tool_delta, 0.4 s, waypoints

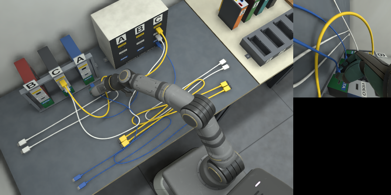R -229 1081 491, -42 75 51, -82 -6 -57, 4, tips 13 27 104, 14 51 106, 6 38 52. Base. Camera 1127, 0 92 38, 100 0 0

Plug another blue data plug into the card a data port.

R498500501500500500496t502512496i502487496m500500500 B500500500
